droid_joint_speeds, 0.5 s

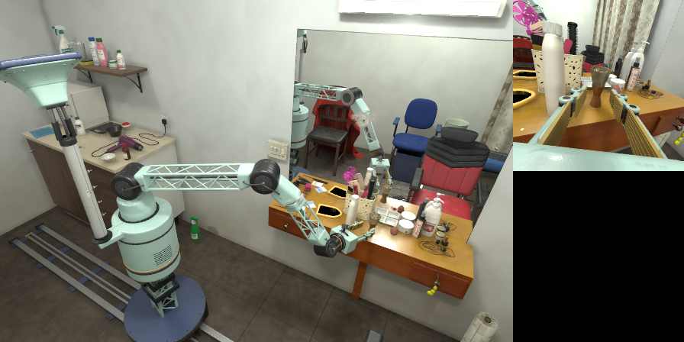R joints 147 78 69 -58 -59 28, -807 -843 839, -15 -97 -18, -99 15 0, 60. Torso joints 148. Base. Camera -1245 479 1957, 59 -62 -51, -73 -69 -1

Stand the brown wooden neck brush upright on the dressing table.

[0.09, -0.19, 0.30, -0.04, -0.09, -0.08, 0.66, 0.000, 0.000, 0.000, 0.000]
